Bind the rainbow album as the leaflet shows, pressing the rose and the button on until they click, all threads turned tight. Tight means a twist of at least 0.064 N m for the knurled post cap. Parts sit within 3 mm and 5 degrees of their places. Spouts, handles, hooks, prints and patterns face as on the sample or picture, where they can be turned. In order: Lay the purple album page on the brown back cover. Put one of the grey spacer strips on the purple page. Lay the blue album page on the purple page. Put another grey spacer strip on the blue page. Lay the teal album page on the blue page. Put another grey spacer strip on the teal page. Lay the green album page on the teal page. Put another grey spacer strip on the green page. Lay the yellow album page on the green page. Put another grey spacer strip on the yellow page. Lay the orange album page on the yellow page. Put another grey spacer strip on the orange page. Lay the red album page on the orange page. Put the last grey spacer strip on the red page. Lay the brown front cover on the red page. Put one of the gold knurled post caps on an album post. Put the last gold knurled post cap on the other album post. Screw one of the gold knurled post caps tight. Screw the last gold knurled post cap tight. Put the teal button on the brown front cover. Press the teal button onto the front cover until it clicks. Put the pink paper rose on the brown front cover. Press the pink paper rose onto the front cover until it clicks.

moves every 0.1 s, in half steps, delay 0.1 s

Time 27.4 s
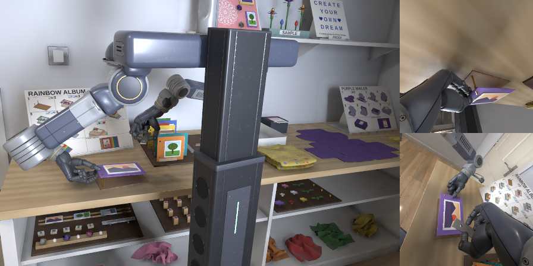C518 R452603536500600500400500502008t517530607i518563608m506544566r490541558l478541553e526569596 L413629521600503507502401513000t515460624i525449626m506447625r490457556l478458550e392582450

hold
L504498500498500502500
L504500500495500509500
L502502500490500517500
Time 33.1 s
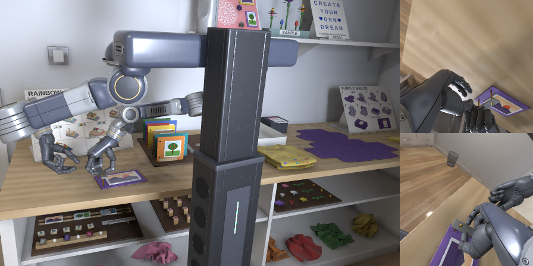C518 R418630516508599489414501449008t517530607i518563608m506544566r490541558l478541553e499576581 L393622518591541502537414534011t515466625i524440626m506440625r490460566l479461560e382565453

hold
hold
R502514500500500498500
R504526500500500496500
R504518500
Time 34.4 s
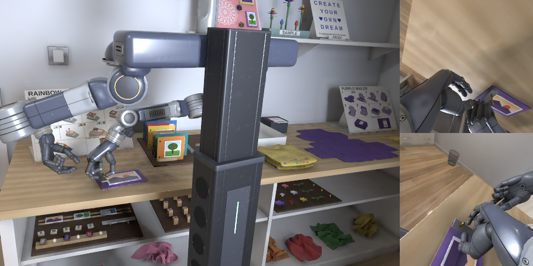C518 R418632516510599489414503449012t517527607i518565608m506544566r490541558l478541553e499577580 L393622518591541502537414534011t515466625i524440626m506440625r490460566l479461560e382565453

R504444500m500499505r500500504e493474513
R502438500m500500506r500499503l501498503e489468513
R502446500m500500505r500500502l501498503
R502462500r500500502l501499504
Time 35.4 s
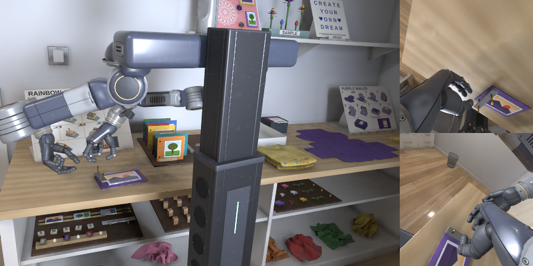C518 R418618516510599489414503449018t516524607i517570608m506543574r490541565l479539559e497570583 L393622518591541502538414534011t515466625i524440626m506440625r490460566l479461560e382565453

Rt501489513i500514515m499504522
Rt502476517i501527516m499527543
Rt501469512i504530509m500552544
Rt498477504i505517502m501556527r500499501
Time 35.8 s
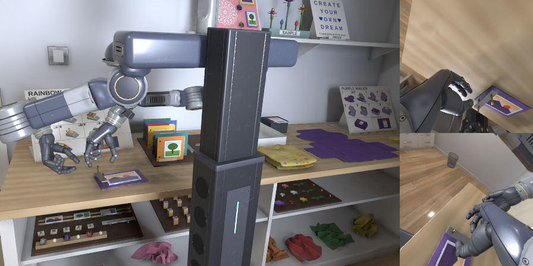C518 R418618516510599489414503449067t518501624i518598625m505567618r490541565l479539559e497570583 L393622518591541502537414534011t515466625i524440626m506440625r490460566l479461560e382565453

Rt497488499i506508499m501535507
Rt497495499m501517500
hold
R504498504t499504501i500495501m500495500 L504498502502502502500t500503500i500497500m500497500
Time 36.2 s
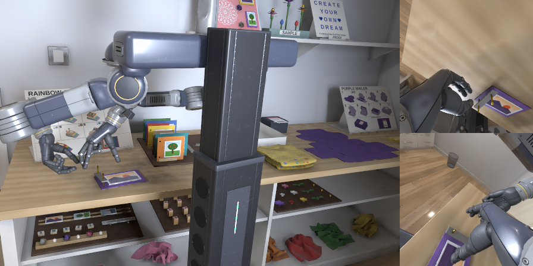C518 R418618516510599489414503449096t515488623i524606624m506605625r490540566l479539559e497570583 L393622518591541502537414534011t515466625i524440626m506440625r490460566l479461560e382565453

R516492527496506502500t500513501i500488501m500488500 L510490517510504503500
R529486550492512503500t500515501i500487501 L515482537520506504500e498498504
R538484565488514505500t500512500i500489500m500488500 L526474560533510507500e499500506
R543482574488516505500t500511500i500489500m500488500 L531466575543514510500
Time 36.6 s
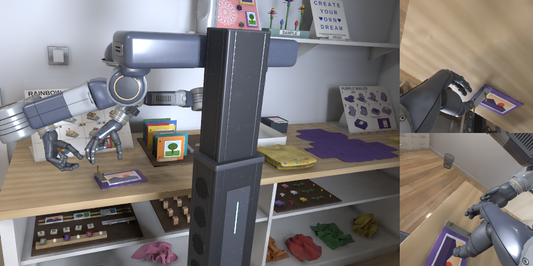C518 R423615526506598483410498456074t515503624i524591626m506592625r490540566l479539559e508573588 L396619526590543504542411518017t515469625i524437626m506437625r490460566l479461560e382565453

R548480588486520505500t500513500i500490500m500488500e597516531 L534460589553518511500
R555478599484524505500t500513500i500489500m500488500e613516526 L535456597559520513500
R562476605482526506500t500511500i500489500m500488500e620522511 L535452601561518512500
R564476607482526506500t500509500i500488500m500488500e618522497 L536452603563518512500
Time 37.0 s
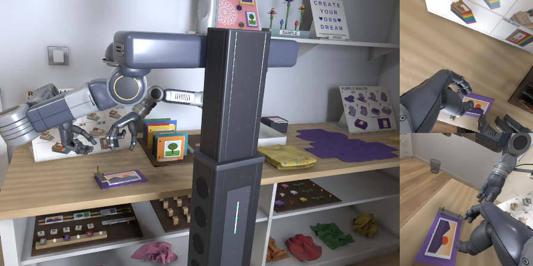C518 R434610547497596471404489473044t515518625i524578626m506576626r490540566l479539559e533577593 L403610548587548511549417473017t515469625i524437626m506437625r490460566l479461560e383570457

R564478607483526508500t500509500i500487500m500488500e611522486 L536454603563520512500
R564478607483528508500t500510500i500493500m500494500e602522475 L534454603563520512500
R566478608481530508500t500503500i500493500m500494500e591520468 L532454604563520512500
R568480606481530508500t500504500 L532454604563518512500
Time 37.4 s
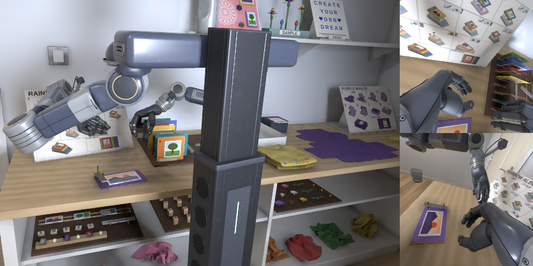C518 R448605570484590460402481497023t515528625i524566626m506566626r490540566l479539559e557582588 L410600571585549520547445431017t515469625i524437626m506437625r490460566l479461560e385578465

R570484606480530506500t500503499i500497499m500498499r500500499 L531458600561518512500
R572484604478532506500t501507498i500496498m500497498r500500497l500501498e559514460 L531462594557516511500
R576488602477534508500t500502500i500500499m501500500r500501500l500500501e552514459 L525468578549514510500
R577494599477536510500i500501501m500500501r500500501l500500501e542518458 L520474562539510508500
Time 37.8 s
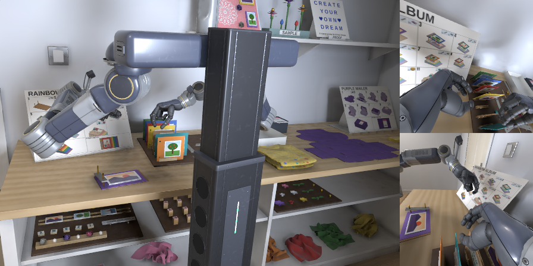C518 R463602594467581452406477525014t515532623i524561624m506562624r490540565l479539558e571586578 L417591592585545529539483410017t515469625i524437626m506437625r490460566l479461560e390585478

R573502600475540510500i500502501m500501501e531518461 L516480547529508505500
R568510602471544511500e519518466 L513486533522506504500
R560522605469546513500e507518471 L506492518
R552532606469548513500e498518480 L500496504504500500500
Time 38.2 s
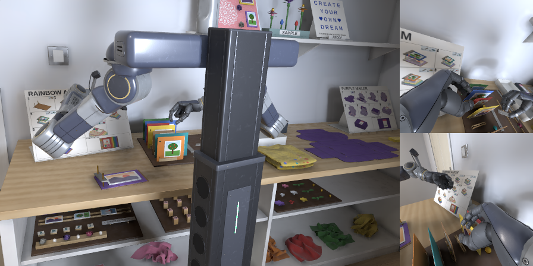C518 R478604617443566450422478559017t515531625i524563625m506563625r490540566l479539560e576591569 L419588601584543532535500406017t515469625i524437626m506437625r490460566l479461560e393587484

R544538602469548513500e491518487
R535542595469548513500e485516493
R525540580473542511500
R518536563479534508500
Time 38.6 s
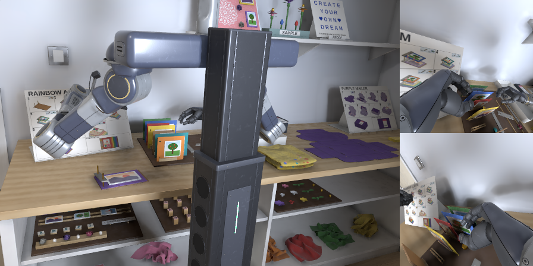C518 R485612639422548461450489586017t515531625i524563625m506563625r490540566l479539560e573594567 L419588601585543532535500406017t515469625i524437626m506437625r490460566l479461560e393587484

R504532544484526505500
R490528527490518503500
R479522508494510503500
R476516496
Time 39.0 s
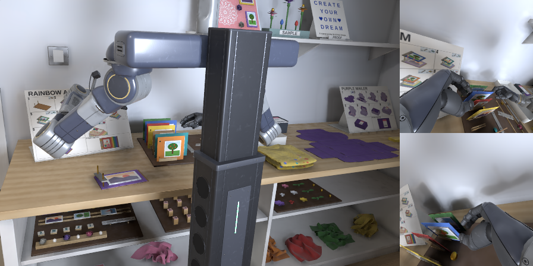C518 R484618646415542468463496593017t515531625i524563625m506563625r490540566l479539560e570597567 L419588601585543532535500406017t515469625i524437626m506437625r490460566l479461560e393587484

R483508493500502500500
hold
R500498496
hold
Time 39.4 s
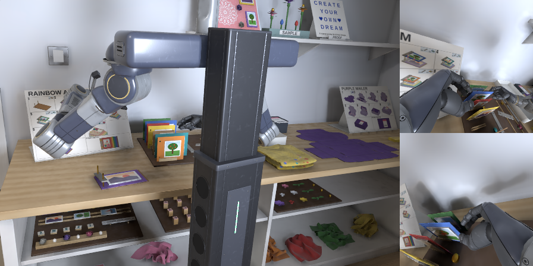C518 R481620646415542469464496593017t515531625i524563625m506563625r490540566l479539560e568597567 L419588601585543532535500406017t515469625i524437626m506437625r490460566l479461560e393587484

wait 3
R500496496 L500500496
hold
R500498498
hold
hold
R485506491
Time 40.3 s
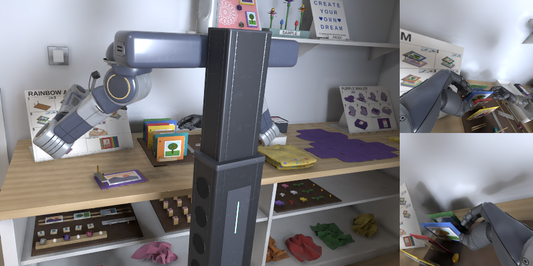C518 R481619645415542469464496593017t515531625i524563625m506563625r490540566l479539560e569597567 L419588600585543532535500406017t515469625i524437626m506437625r490460566l479461560e393587484

R473516486500502500500
R468516485
R473512486e492500503
R485506491e498498504
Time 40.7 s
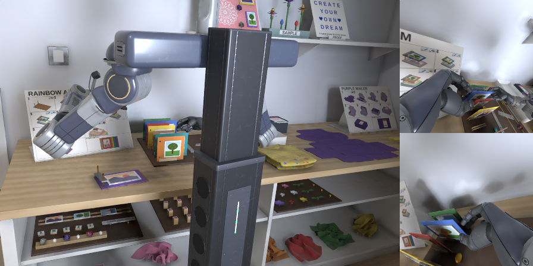C518 R476622643414542470465496593017t515531625i524563625m506563625r490540566l479539560e566599566 L419588600585543532535500406017t515469625i524437626m506437625r490460566l479461560e393587484

hold
hold
hold
R502498500t500506500i500495500m500495500
hold
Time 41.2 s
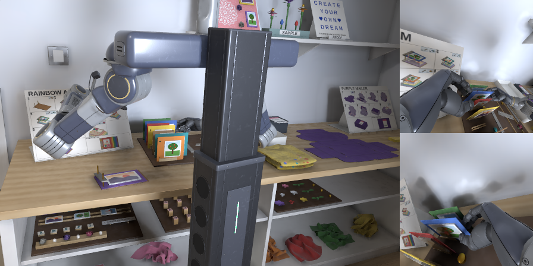C518 R475623643414542470465496593017t515531625i524563625m506563625r490540566l479539560e566599566 L419588600585543532535500406017t515469625i524437626m506437625r490460566l479461560e393587484

R502498498t500506500i500495500m500495500
R502496498t500505500i500495500m500494500
R502478498t500505500i500495500m500495500
R502458498t500505500i500494500m500494500
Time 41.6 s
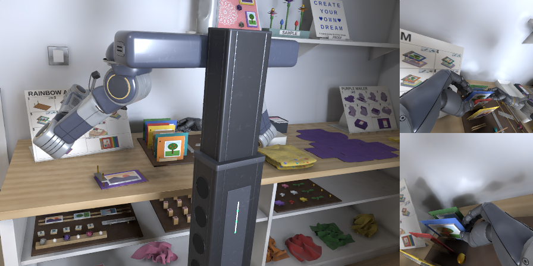C518 R475623643414542470465496593003t515538625i524556626m506556626r490540566l479539560e567599567 L419588600585543532535500406017t515469625i524437626m506437625r490460566l479461560e393587484

R499446494t500502499i500498499m500498499
R499438488500500498500t501508497i499496498m500496498r500500499l500500499
R496426478t502516493i498494497m499494496r500500497l501500497e531474509
R495416470t502519493i498492497m499491495e535470511
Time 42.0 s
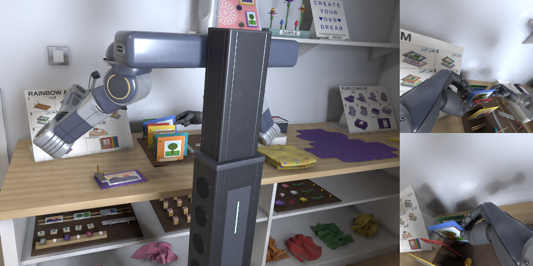C518 R474610642415543470465496594000t515541624i524554625m507554626r490540566l479539559e572595568 L419588601585543532535500406017t515469625i524437626m506437625r490460566l479461560e393587484

R492414459498498500500t502514494i498491496m499491495r500500497l501501497e535470509
R487422449i498493497r500500497l501500497e531472507
R483442445498500500500t502512495i498492497r500500497l500500498
R481466442r500500497l500500498
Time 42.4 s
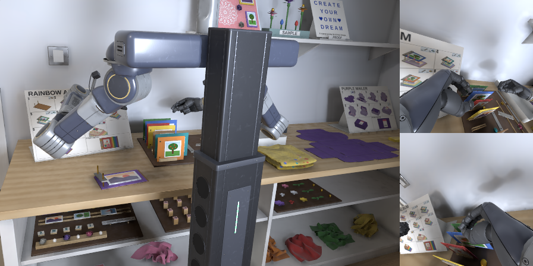C518 R473594634415543469465497593000t515546622i524552625m506552624r490540562l479540556e578590569 L419588600585543532535500406017t515469625i524437626m506437625r490460566l479461560e393587484

R489486445496500500500r500500497l500500498
R498498452496498498500l500501498
R495502464r500501498l500501498
R486502477t501505498i499496498m500497498r500501497l500501498
